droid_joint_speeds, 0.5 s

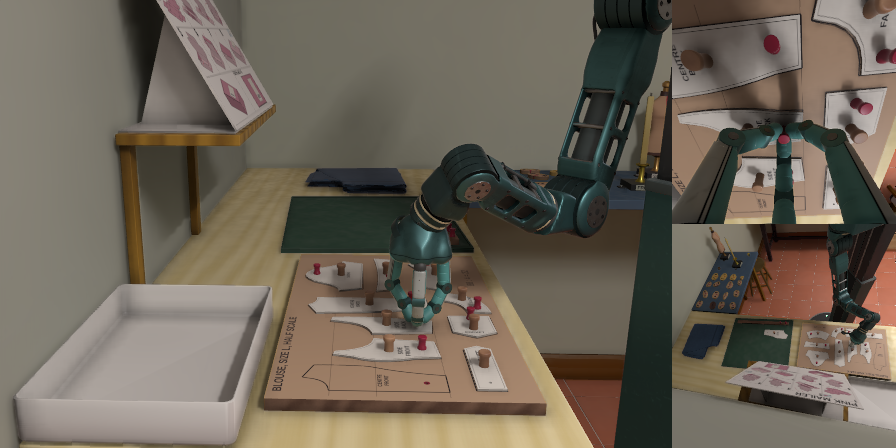R joints -98 14 102 -39 -99 -119, 93 394 38, 0 1 -100, -91 -42 -1, 4, tips 0 -11 151, 9 5 151, -8 4 151. Torso joints 673. Base. Camera -716 971 455, 85 -46 -27, -47 -88 0

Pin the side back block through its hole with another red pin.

[0.00, -0.02, -0.07, 0.01, 0.07, 0.06, 0.90, 0.000, 0.000, 0.000, 0.000, 0.000, -0.002, 0.000, 0.000, 0.000, -0.001, 0.000, 0.000, 0.000]
